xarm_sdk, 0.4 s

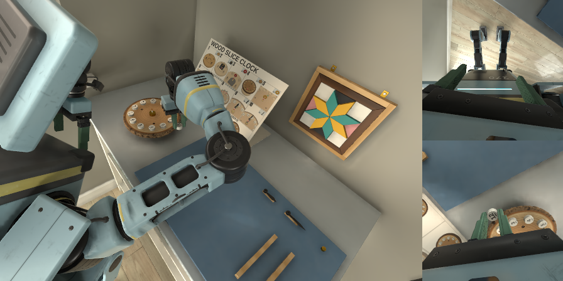R 553 -207 95, -1 0 -100, -77 64 1, 23. L 284 -26 176, -38 1 -93, -22 -97 8, 110. Base. Camera 62 -487 624, 66 20 -73, 41 -91 12
right.set_servo_cartesian([553.5, -206.8, 94.9, 179.5, -0.2, -129.6])
right.set_gripper_position(174)
left.set_servo_cartesian([284.2, -25.7, 176.0, 175.4, 21.8, -14.2])
left.set_gripper_position(850)
base.move(0.0, 0.0, 0.0)

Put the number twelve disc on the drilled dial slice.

right.set_servo_cartesian([639.0, -125.0, 95.7, 179.9, 0.1, -135.6])
right.set_gripper_position(0)
left.set_servo_cartesian([284.3, -25.6, 176.1, 175.3, 21.8, -14.2])
base.move(0.0, -0.1, 0.0)
